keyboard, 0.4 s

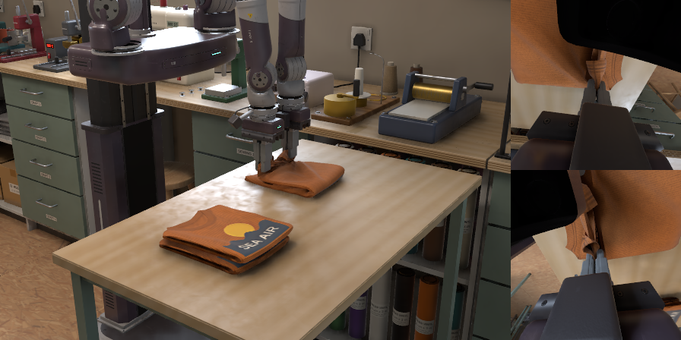R 14 529 1449, 0 100 0, 80 0 -60, 6. L 86 530 1555, 0 100 0, -80 0 60, 7. Base. Camera 578, 0 35 94, 100 1 0

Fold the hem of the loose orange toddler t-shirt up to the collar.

R> a1 f3 x1 L> f3 w1 x1
